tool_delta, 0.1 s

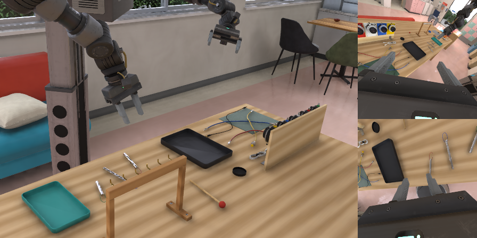R -111 506 1088, 37 93 3, -69 30 -65, 46. L 214 384 1577, -19 34 -92, -97 -18 13, 110. Camera 678, 3 42 91, 100 -7 0

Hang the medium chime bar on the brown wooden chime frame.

R478512537483500510497 L500500500
